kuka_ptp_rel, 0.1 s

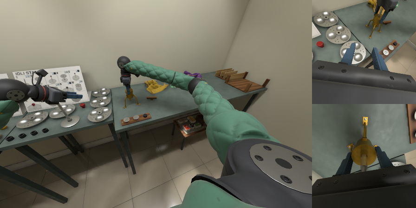R joints 77 42 -68 93 -100 103 162, 854 -246 128, 0 0 -100, -91 41 0, 58. L joints 55 40 -40 120 -108 66 4, 758 63 240, 43 -72 -54, -86 -52 0, 43. Torso joints 617. Camera 138 -47 540, 67 -42 -61, -53 -85 1

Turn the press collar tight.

R: GRIP(68.1)
